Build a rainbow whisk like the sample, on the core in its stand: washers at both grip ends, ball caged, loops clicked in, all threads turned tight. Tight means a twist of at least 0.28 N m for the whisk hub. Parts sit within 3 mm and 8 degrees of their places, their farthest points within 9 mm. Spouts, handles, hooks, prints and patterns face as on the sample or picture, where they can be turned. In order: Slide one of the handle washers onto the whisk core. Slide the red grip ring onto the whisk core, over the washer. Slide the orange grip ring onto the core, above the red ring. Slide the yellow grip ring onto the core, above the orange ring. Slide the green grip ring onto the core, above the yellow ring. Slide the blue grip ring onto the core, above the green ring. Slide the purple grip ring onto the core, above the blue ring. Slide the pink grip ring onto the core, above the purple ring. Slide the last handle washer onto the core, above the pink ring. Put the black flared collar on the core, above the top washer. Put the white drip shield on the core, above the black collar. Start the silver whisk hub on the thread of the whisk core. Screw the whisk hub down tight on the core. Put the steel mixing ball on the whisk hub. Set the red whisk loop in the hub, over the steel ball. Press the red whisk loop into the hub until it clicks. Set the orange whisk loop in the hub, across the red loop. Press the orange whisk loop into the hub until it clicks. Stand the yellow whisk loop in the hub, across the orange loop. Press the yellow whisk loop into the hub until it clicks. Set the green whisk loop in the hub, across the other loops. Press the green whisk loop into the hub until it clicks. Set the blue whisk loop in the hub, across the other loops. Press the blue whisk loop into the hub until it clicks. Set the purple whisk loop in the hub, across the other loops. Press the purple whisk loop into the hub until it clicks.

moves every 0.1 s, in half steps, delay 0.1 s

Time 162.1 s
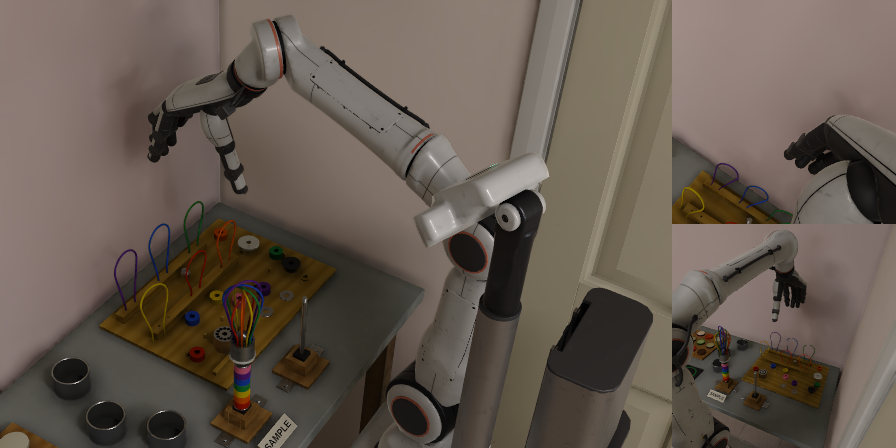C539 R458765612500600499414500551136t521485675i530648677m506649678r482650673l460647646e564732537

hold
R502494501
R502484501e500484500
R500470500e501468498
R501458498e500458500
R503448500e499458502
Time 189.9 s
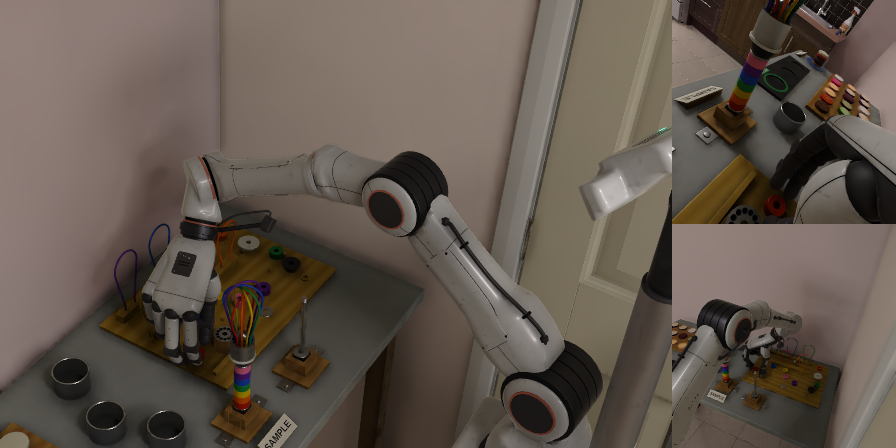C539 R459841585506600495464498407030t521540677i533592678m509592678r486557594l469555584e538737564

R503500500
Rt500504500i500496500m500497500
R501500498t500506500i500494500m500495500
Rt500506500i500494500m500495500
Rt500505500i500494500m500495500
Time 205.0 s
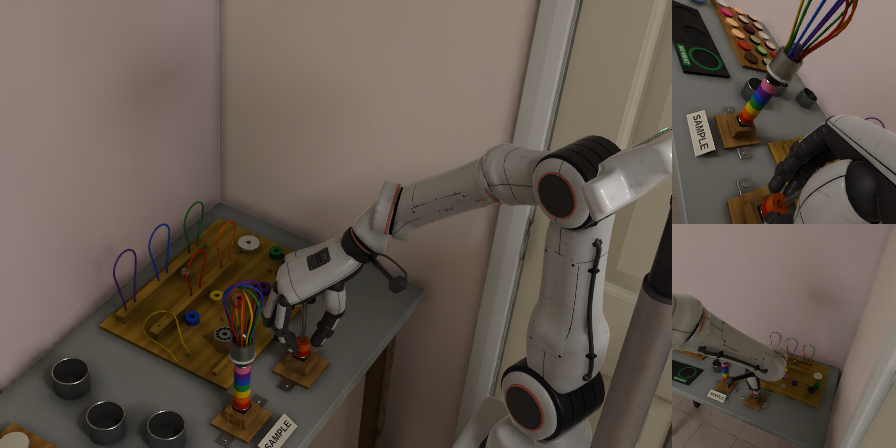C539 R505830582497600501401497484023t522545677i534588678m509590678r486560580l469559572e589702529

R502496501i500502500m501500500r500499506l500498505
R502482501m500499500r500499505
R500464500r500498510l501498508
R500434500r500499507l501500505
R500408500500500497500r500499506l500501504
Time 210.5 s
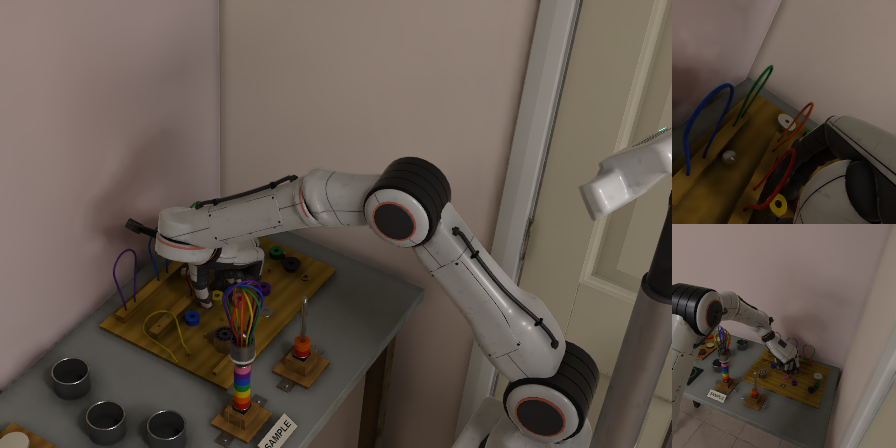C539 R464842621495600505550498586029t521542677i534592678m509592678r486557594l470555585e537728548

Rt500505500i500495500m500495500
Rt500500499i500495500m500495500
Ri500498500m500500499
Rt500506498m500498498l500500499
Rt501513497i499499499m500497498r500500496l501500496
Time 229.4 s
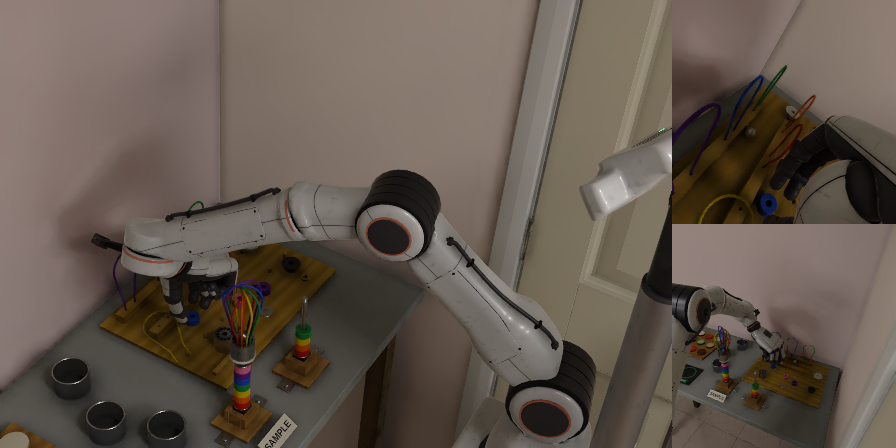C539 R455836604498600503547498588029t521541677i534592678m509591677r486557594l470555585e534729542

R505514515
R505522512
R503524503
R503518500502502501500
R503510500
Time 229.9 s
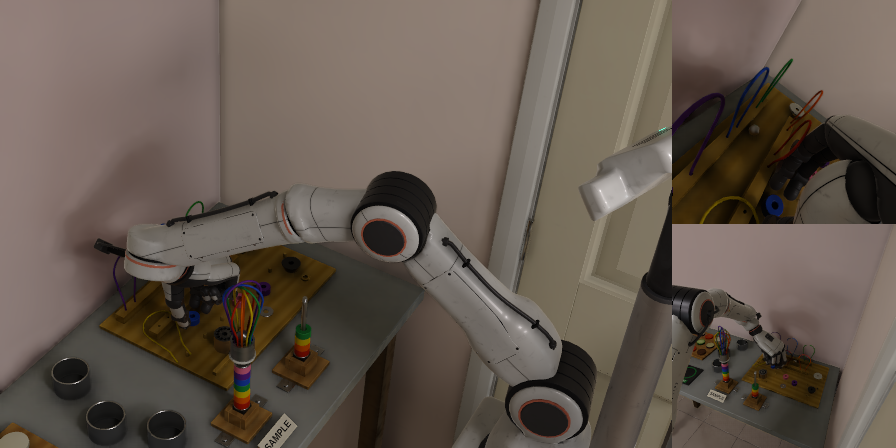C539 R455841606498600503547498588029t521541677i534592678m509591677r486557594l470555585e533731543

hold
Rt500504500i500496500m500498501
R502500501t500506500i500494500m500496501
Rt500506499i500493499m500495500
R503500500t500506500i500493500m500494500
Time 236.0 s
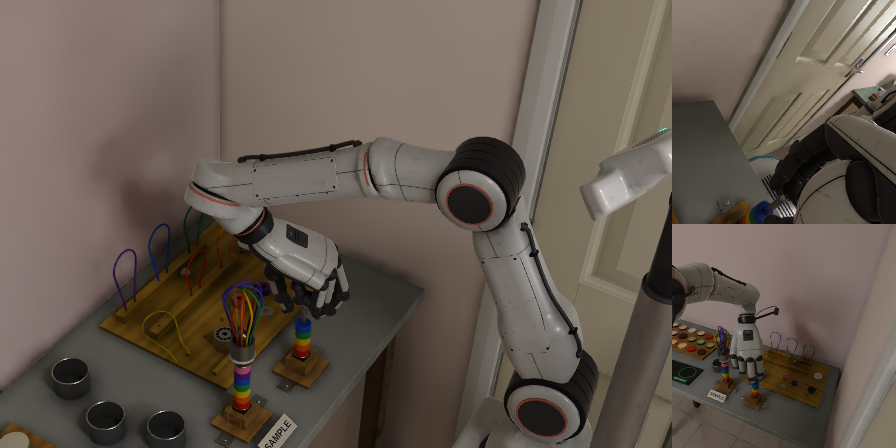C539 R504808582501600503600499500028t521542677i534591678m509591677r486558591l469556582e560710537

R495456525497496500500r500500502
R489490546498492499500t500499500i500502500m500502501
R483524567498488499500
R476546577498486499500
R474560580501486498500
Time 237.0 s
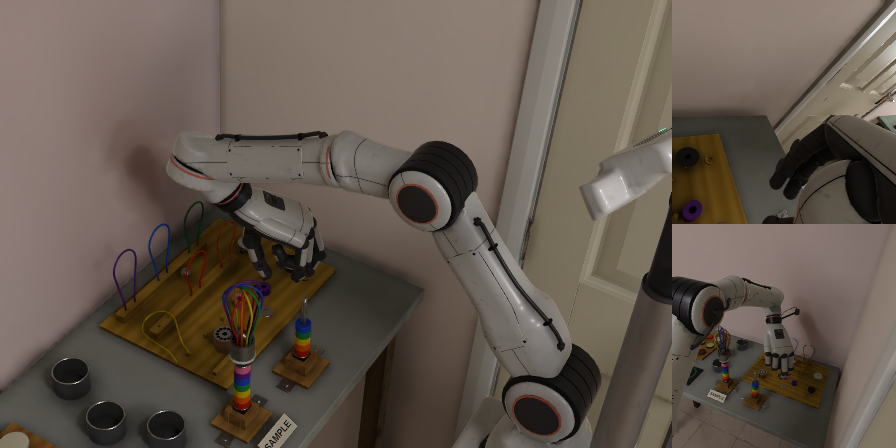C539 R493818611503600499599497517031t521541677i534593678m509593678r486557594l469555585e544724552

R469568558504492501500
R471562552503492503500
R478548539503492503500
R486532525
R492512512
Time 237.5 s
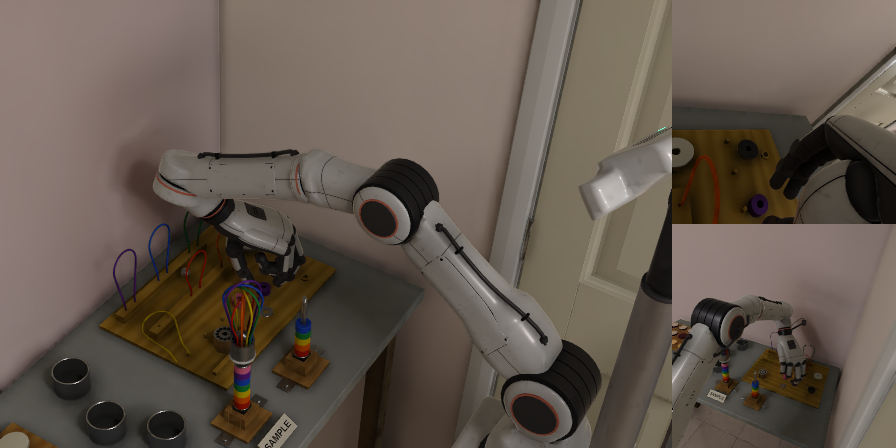C539 R485836626503600500597497524031t521541677i534593678m509593678r486557594l469555585e534738561

R499502504
hold
hold
hold
hold
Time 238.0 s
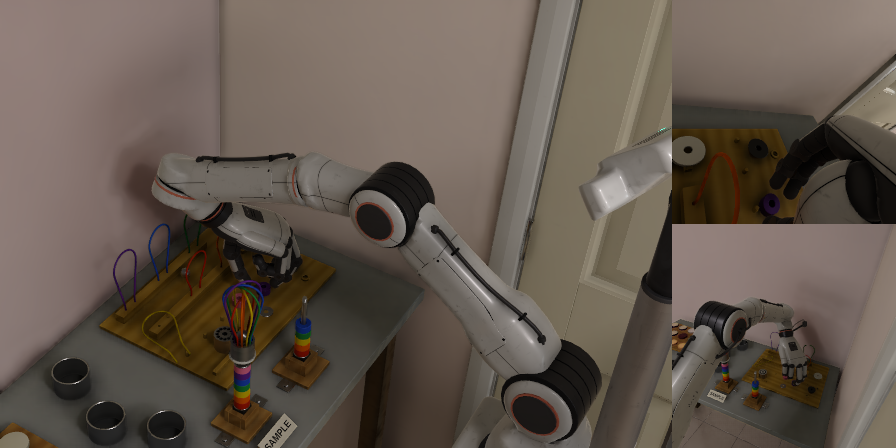C539 R484838628502600501597497525031t521541677i534593678m509593678r486557594l469555585e534740561

R501498498
R500498497
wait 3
R507504504
R513510506500498500500
R512518505
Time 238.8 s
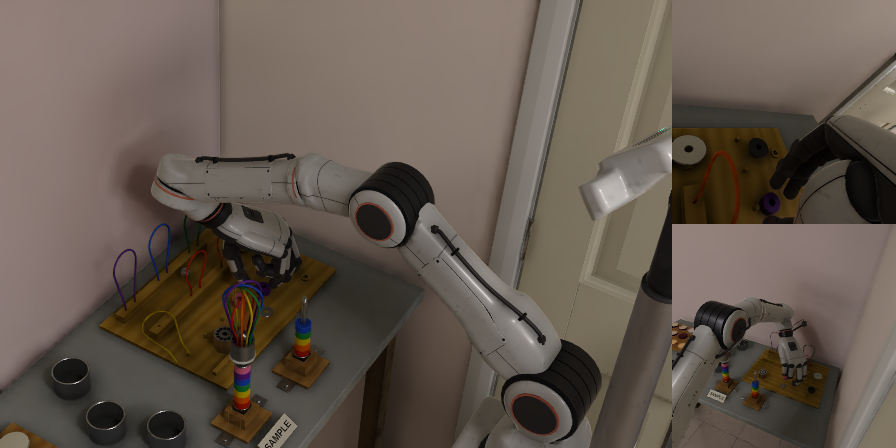C539 R484838628502600501597497525031t521541677i534593678m509593678r486557594l469555585e534740561

R504520501
R503516500
R503506500
R503500500
Rt500504500i500496500m500496500
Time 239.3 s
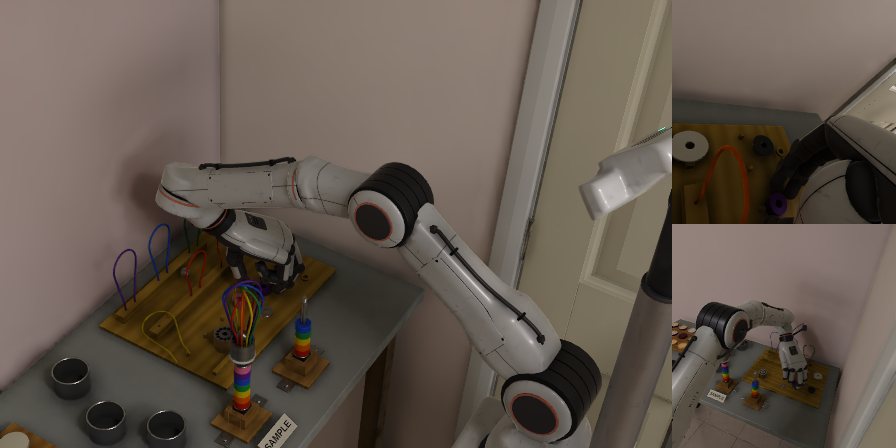C539 R485842629503600501597497526031t521541677i534593678m509593678r486557594l469555585e533741562

R500500500t500507500i500494500m500494500
Ri500493500m500494500
R501500498t500506500i500493500m500494500
Rt500501499i500493499m500499499
Rt500504499i499498499m500498499
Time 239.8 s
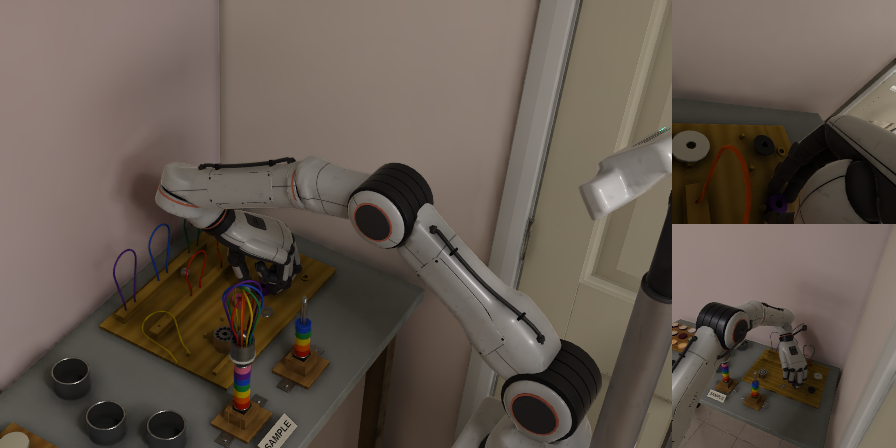C539 R485842629502600501597497526019t521546677i534586679m509587679r486557594l469555585e533741562

Rt501509497i499497498m500496498r500500497l501500498
Rt501514496i499496498m500494498r500500496l501501496
R503500500i499495498r500500496
Ri499494499r500500496l501501496
R504500501i499494498m499493497r500500496l501501496
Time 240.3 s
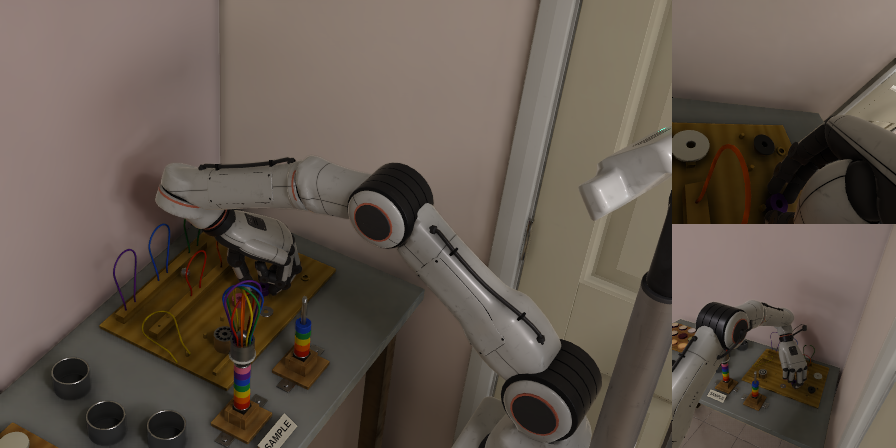C539 R485843629502600501597497526017t521547676i534585678m509586678r486557590l470556581e533741562

Rt501512497r500501496
Rt501513496r500501496l500501497
Rr500501496l500501497
hold
R501492498r500501496l500501497
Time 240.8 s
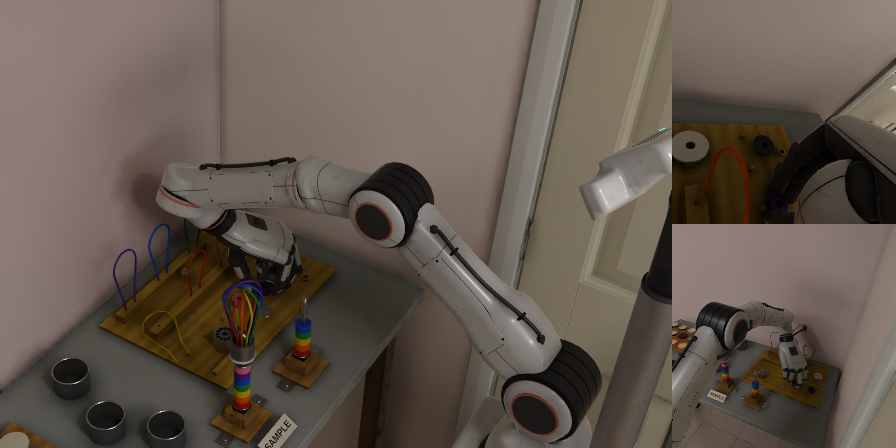C539 R485843629502600501597498526017t521547676i534584678m508586678r486558584l470558576e533741562

R501478498
R505454491500502500500
R511430478500504500500r499502498l500501499
R515416460500506500500
R522414443498508499500
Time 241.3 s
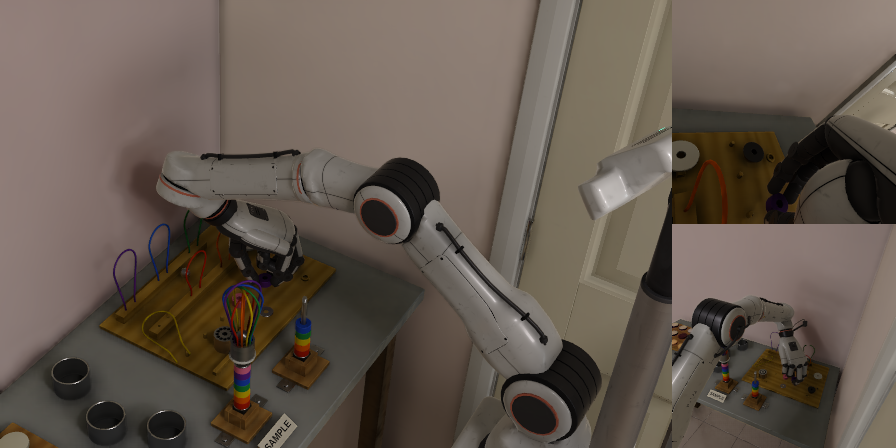C539 R486834627502600501597498524017t521547676i534584678m508586678r486559580l469559573e536736560

R527418431498510499500
R527422426498512499500
R529426423498512499500
R531430421498512499500
R532434417500514497500
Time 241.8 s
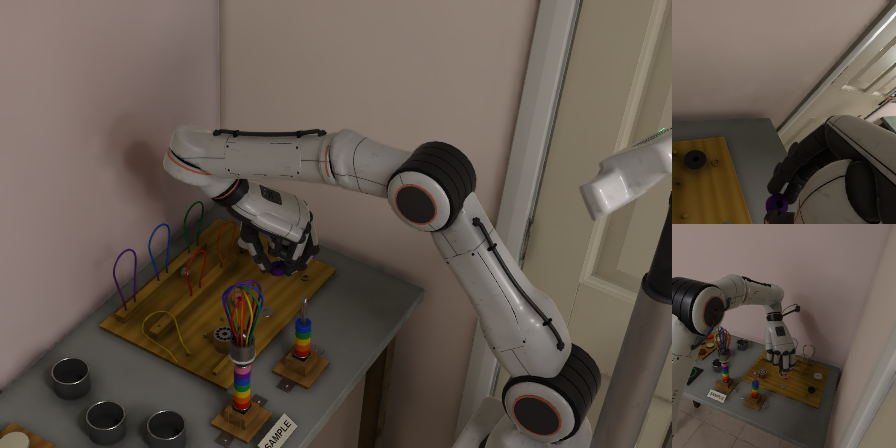C539 R493812609502600501599498516017t521547676i534584678m508586678r485560579l469560572e546721549

R532438414497514497500
R534450411497514497500
R535468409497514497500
R531490424497512497500
R520506452498508499500
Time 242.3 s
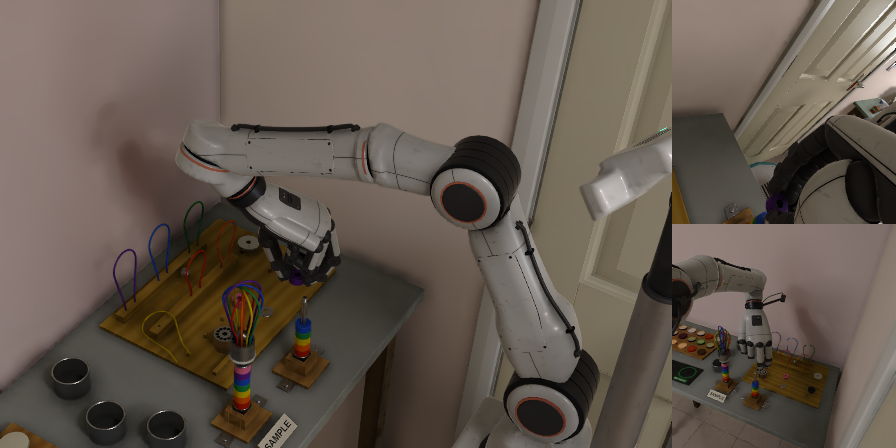C539 R501798586502600501600498504017t521547676i534585678m508586678r485560579l469560572e559711538

R512512474
R505508488
hold
R503498500498502499500
hold
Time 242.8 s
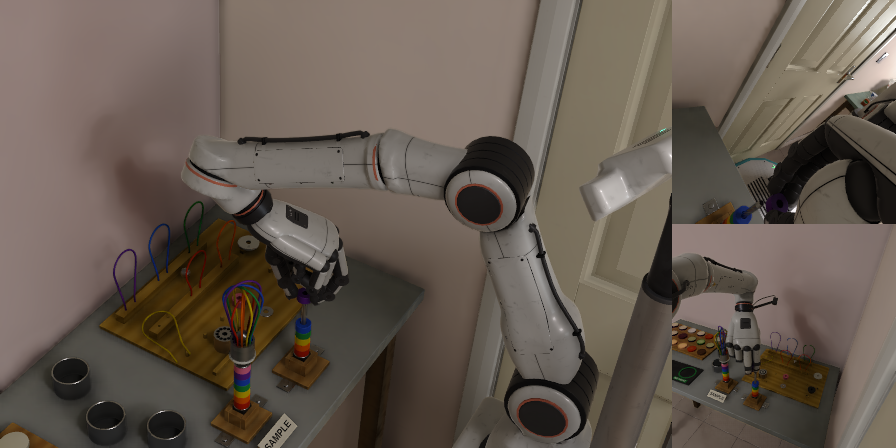C539 R504800579503600500600497500017t521547676i534584678m508586678r485560579l469560572e561709536

hold
R504502511
R503504521499500502500
R503508521
R502508513
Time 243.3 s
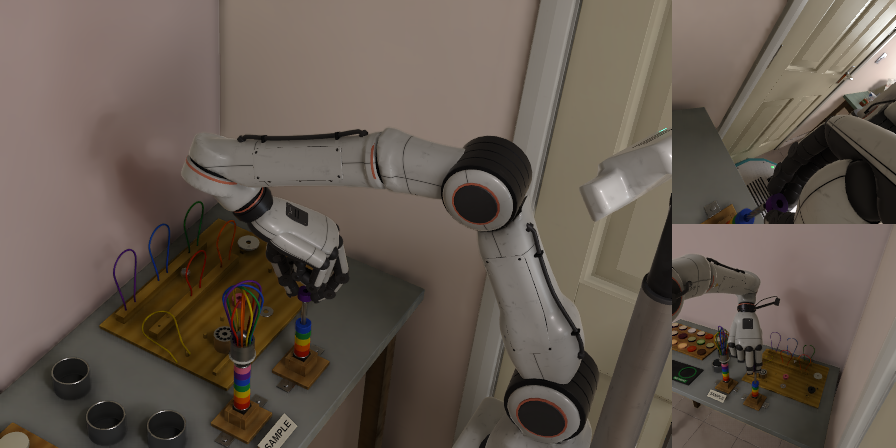C539 R504800581503600500600497499017t521547676i534584678m508586678r485560579l469560572e561710537

R502510504
R503510500
R503512500t501513497i498493498
R503518500
R503536500
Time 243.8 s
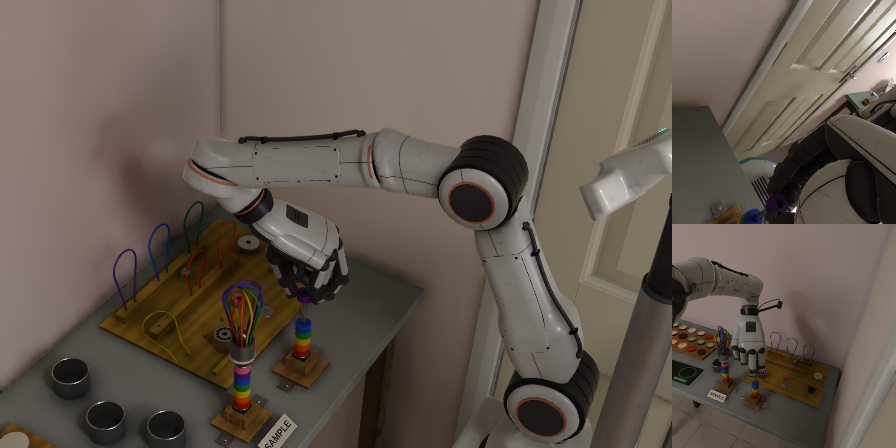C539 R504803583503600499600497499017t521547676i534584678m508586678r485560579l469560572e560711538

R503552500
R503550500
R503540500
R503520500
R503508500t501510497i499495498m500495498
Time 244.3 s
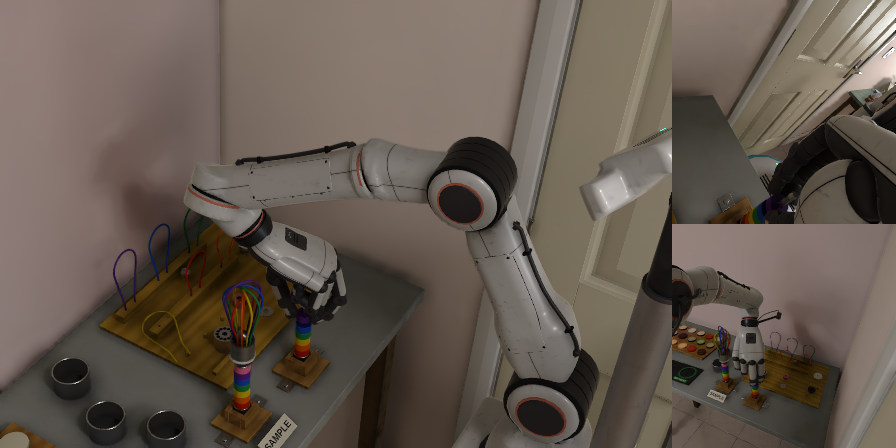C539 R504815583503600500600497499017t521547677i534584678m508586678r485560579l469560572e556712539

R503502500t500503499i500498499m500498499
Rt500499500i500501500m500501500
R503500500t500499500i500502500
Rt500499500i500502500m500502500
Rt500498500i500502500m500503500
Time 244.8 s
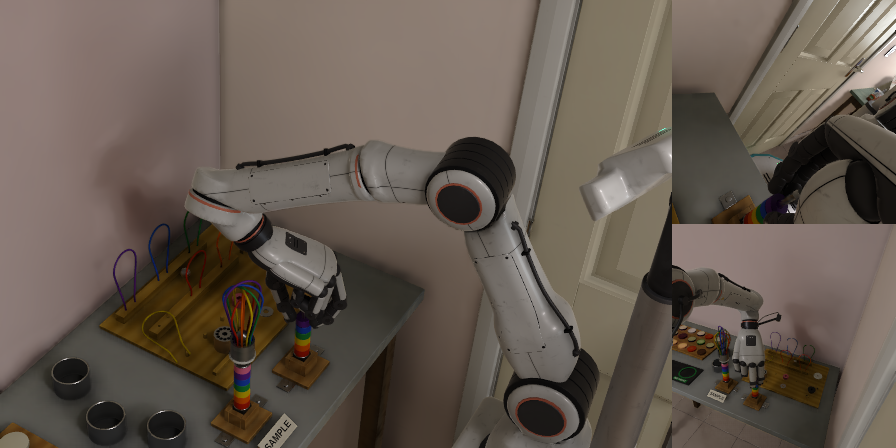C539 R504817583502600500600498499020t521545677i534586678m508587678r485560579l469560572e556713539

Rt500496500i500504500m500505500
Rm500503500r500499501l500499501
Rm500501500r500500505l501497504
R501498498t501500500i500501500r500498505l502495506
R501496498r500498510l501498505
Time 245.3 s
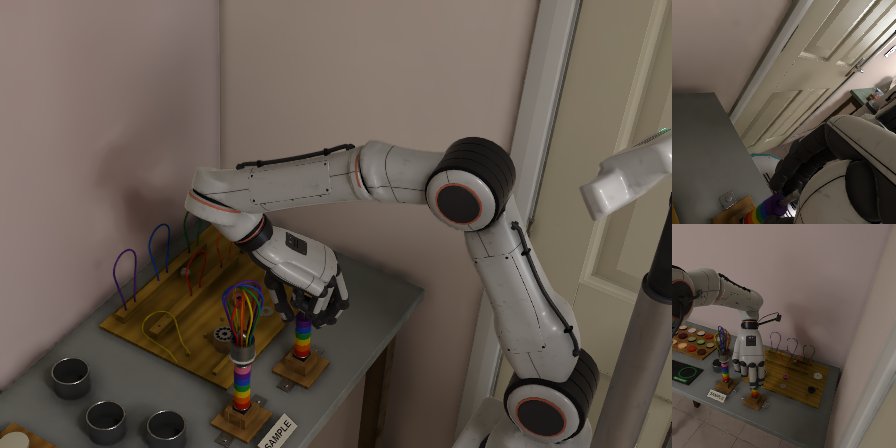C539 R504817583502600500600498499029t521541677i534590678m509592678r486560581l468559574e556713539

hold
Rr500499506l501500502
Rr500500503l501500502
Rr500500503l501500502
R503492500l500500502
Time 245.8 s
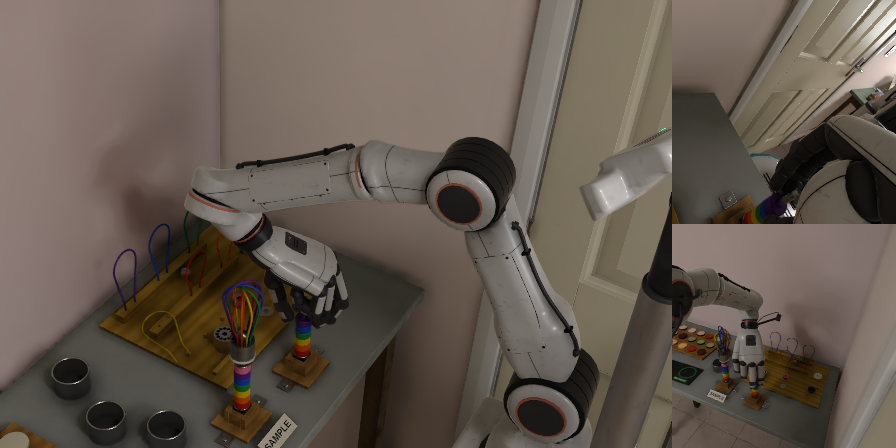C539 R504816583502600500600498499028t521542677i534591678m509591678r486557592l470556580e556713539

R503476500l500500502
R502450501500500503500l500500503
R502424501
R500420506500498503500l501500502
R497436513502494501500
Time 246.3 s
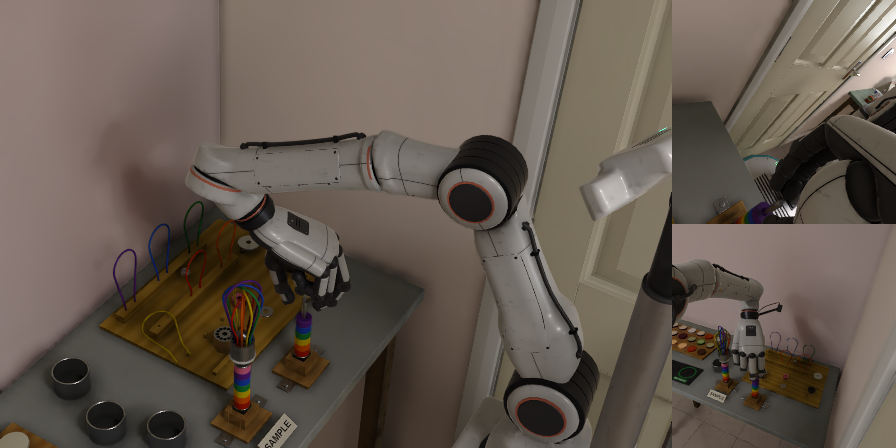C539 R504804583501600500600499499028t521542677i534591678m509591678r486557594l469556584e560711538

R487470531500488500500t500499500i500502500m500501500
R474510552500480497500
R463544568500474497500i500501500
R454564569501472498500
R451574563503472500500
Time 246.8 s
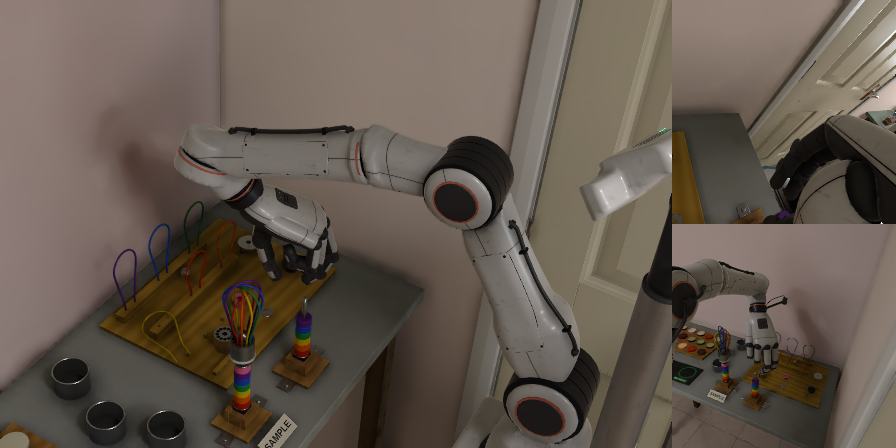C539 R497804595502600499599498516030t521541677i534592678m509592678r486557594l470556585e555713541

R448576558502474501500
R445578555502476501500
R445578555503476503500
R447576552503476503500
R451572548503478503500
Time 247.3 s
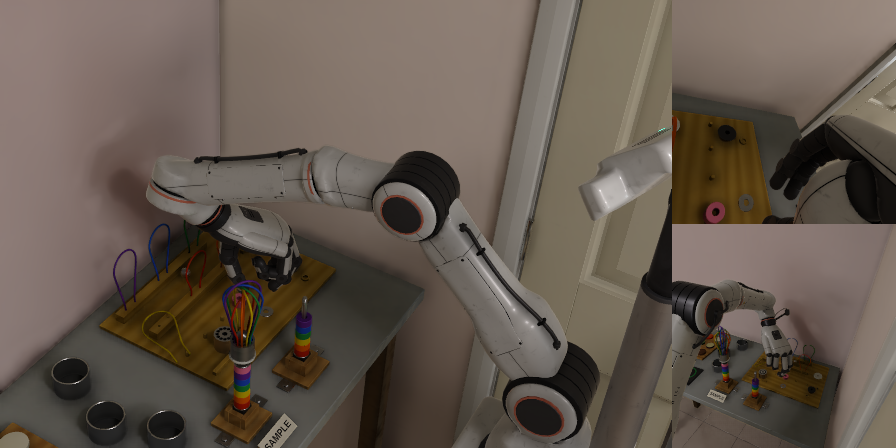C539 R482825611503600499592497538030t521541677i534592678m509592678r486557594l470556585e540726549

R459560539503482503500
R469544527503486503500
R481524516
R492510506500496503500
hold
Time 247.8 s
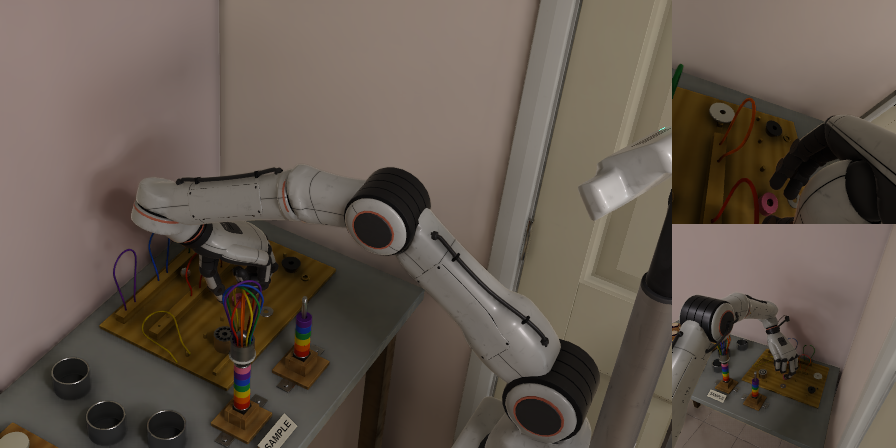C539 R473838618503600501587497549030t521541677i534592678m509592678r486557594l470556585e532737554

hold
R506504505502500501500
R509510508
R509518505502500501500
R504520501
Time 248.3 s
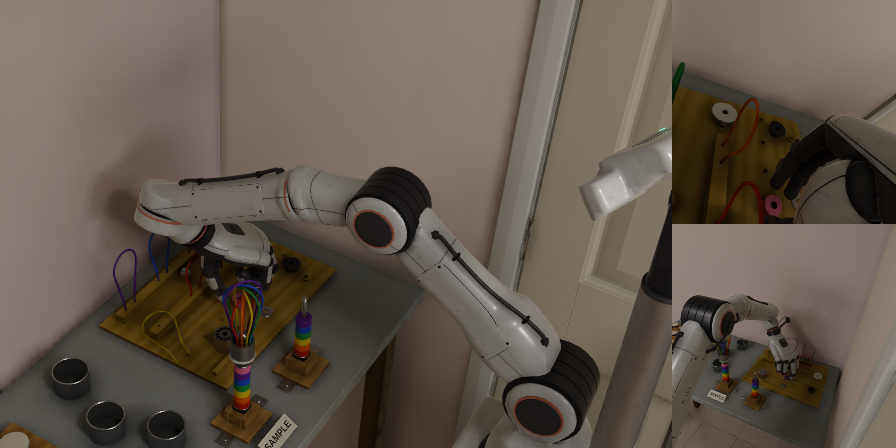C539 R474839620502600501587498549030t521541677i534592678m509592678r486557594l470556585e532737554

R503514500
R502506501
hold
Rt500504500i500498500m500497500
Rt500506500i500496500m500495500
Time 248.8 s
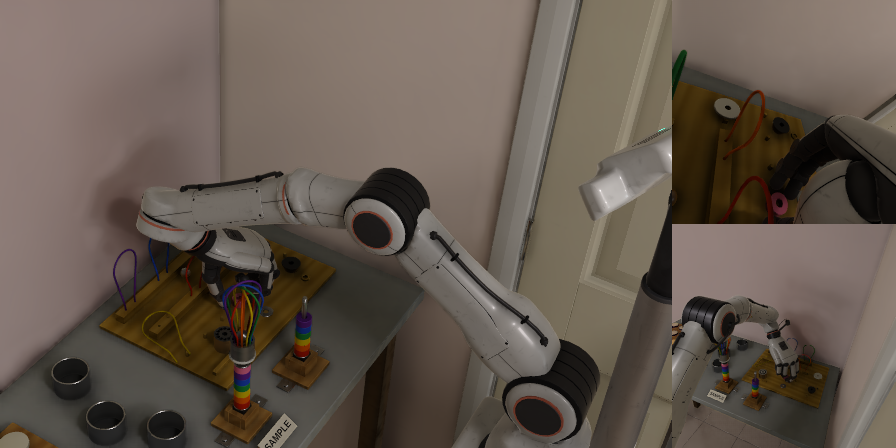C539 R474842620502600501587498550030t521541677i534592678m509592678r486557594l470556585e531738555

R503500500t500506500i500496500m500495500
Rt500506500i500496500m500495500
Rt500500499i500496500m500500499
Rt500500499i500496500m500500499
Rt500502499i500501500m500499499
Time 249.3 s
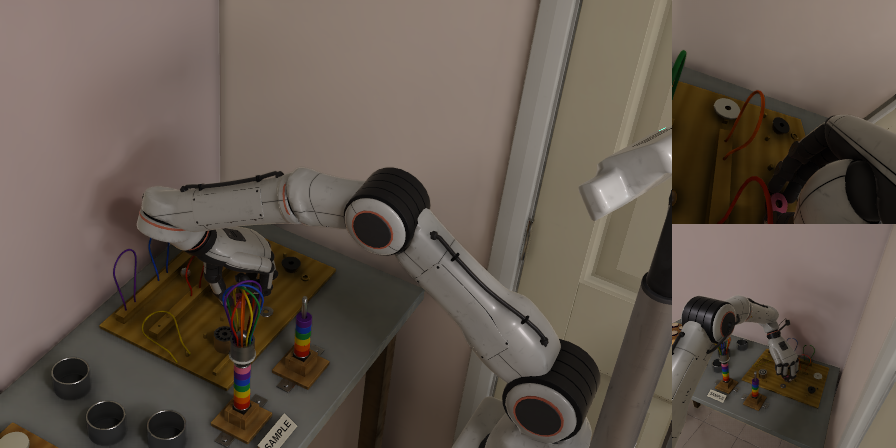C539 R474842620502600501587498550020t522545677i534586678m509588678r486557594l470556585e531738555

R501496498t500508499i499500500m500496500r500500499l500500499
R501486498t501512498i499498499m500494499r500500496l501500496
R501468498i499496498
R509442489500502500500i499495498r500500496l501501496
R518422476500506500500t500508498r500500496l501501496
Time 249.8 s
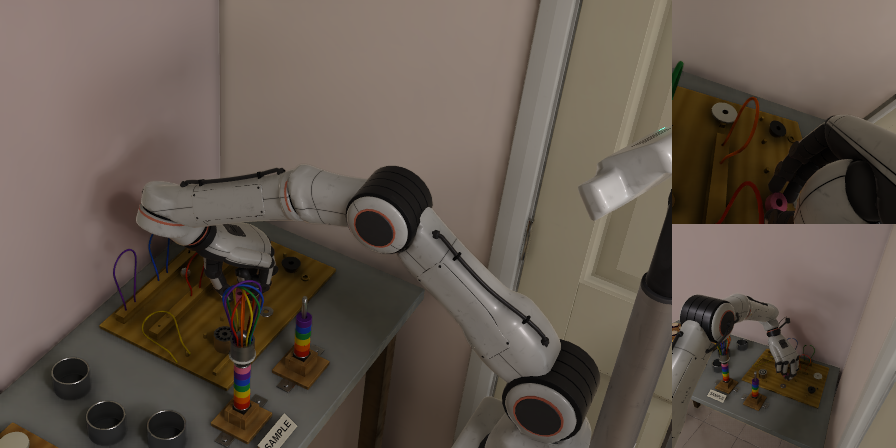C539 R474838620502600502587498549018t522548677i534587678m509587679r486557590l470556581e532736554

R529412459500512500500t500509497m500494497r500500496
R537416447500516500500t500511497i499495499m500493497r500501496l500501497
R542420441498516499500t500512497i499494499r500501496l500501497
R545424438498518499500t500513496r500501496l500501497
R546426434500520497500r500501496l500501497
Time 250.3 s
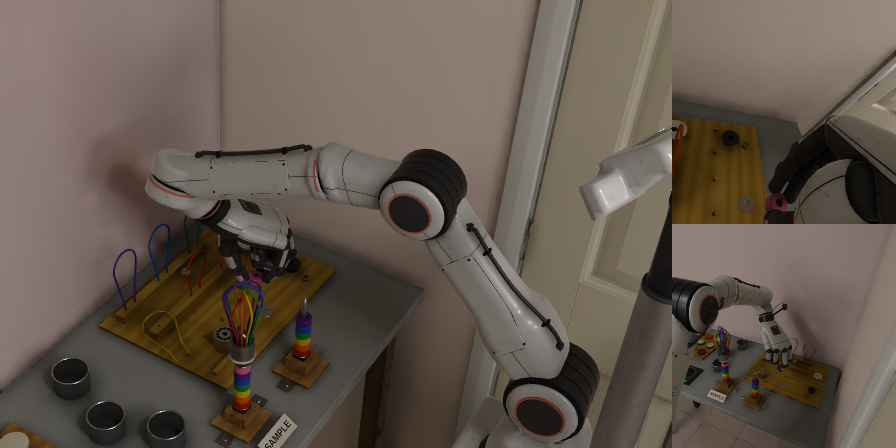C539 R483816607501600502592498539018t522548677i533586678m509587678r486558584l470558576e542724547

R548430431498520496500l500501497
R551438431497522497500m500493497r499502498l500501498
R557444427498524499500
R556462425498524499500
R554480430497522497500r500502499
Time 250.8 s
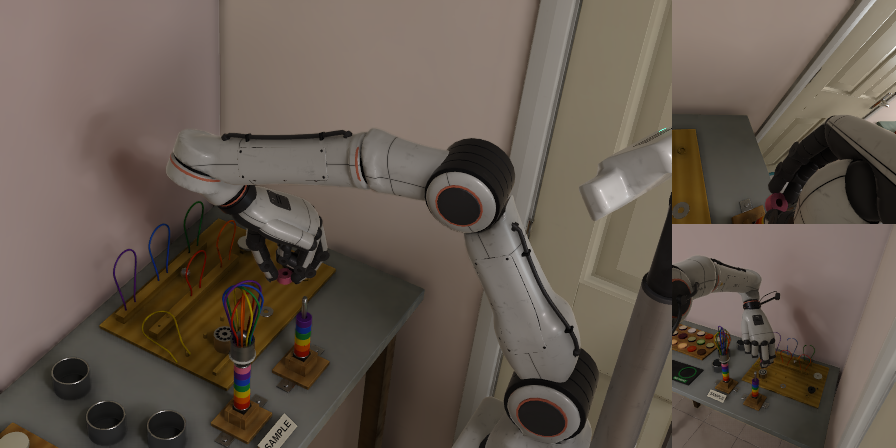C539 R496799589501600502598499520017t522548677i533586678m509587678r486560580l469559572e556712538

R543500450497518497500
R526512470497512497500
R515510486
hold
R503500500
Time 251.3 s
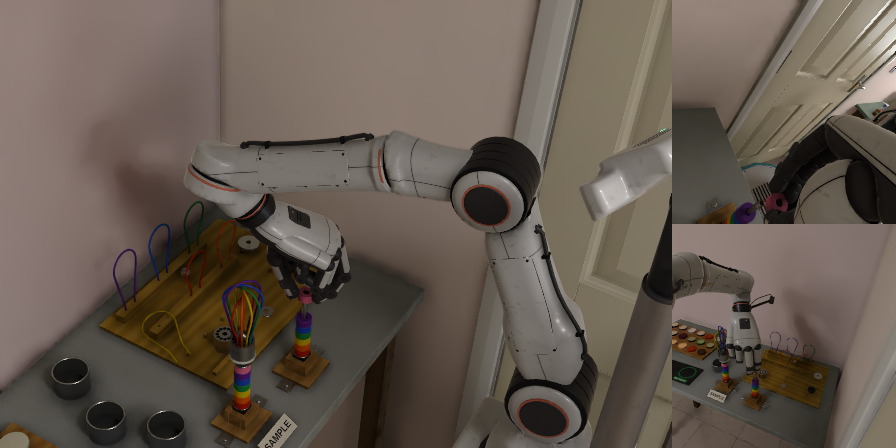C539 R504799579502600501600498509017t522548677i533586678m509587678r486561580l469559572e563709534

hold
hold
hold
R501500511498500499500
R499504523495500496500
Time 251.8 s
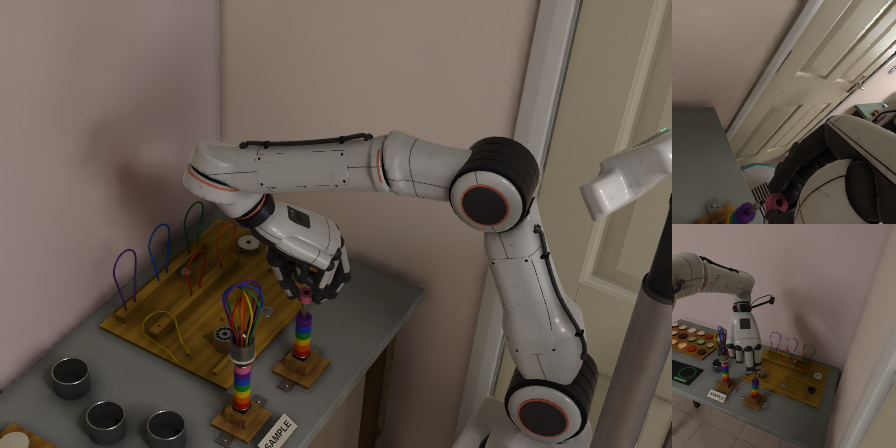C539 R504799579503600500600497509017t522548677i533586678m509587678r486561580l469559572e563709534

R500508521
R501510511
R503510503
R503514500
R503522500
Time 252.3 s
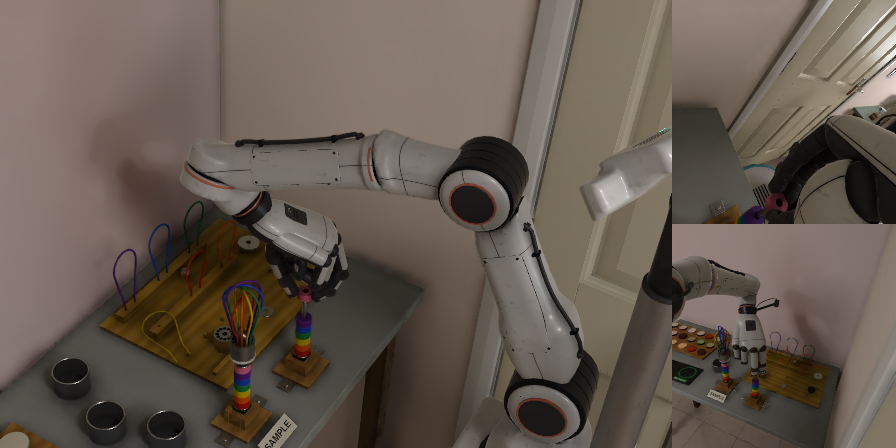C539 R504802583504600498600496509017t522548677i533586678m509587678r486561580l469559572e560710537

R501530498
R502538501
R503540500
R503528500
R501512498t500509498i500496499m500495498
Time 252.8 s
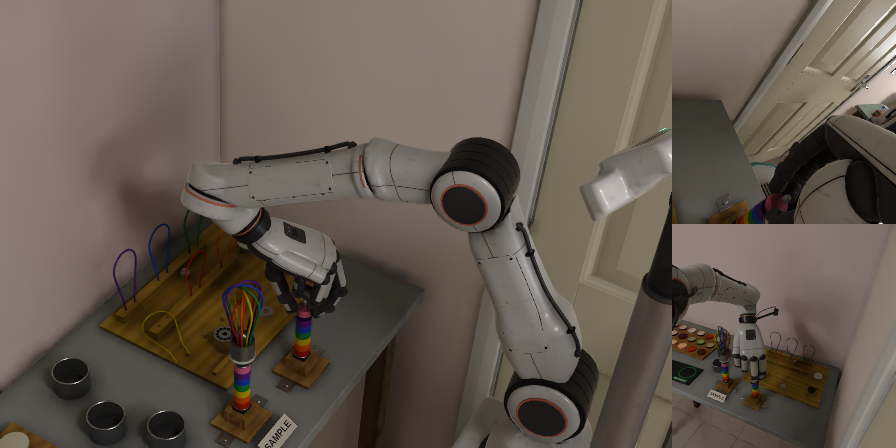C539 R504812583505600498600496509017t522548677i533586678m509587678r486561580l469559572e557712538

R503502500t500503499i500499499m500498499
Rt500499500i500501500m500501500
R503500500t500499500i499502500m500501500
Rt500499500i500502500m500502500
Rt500498500i500503500m500502500
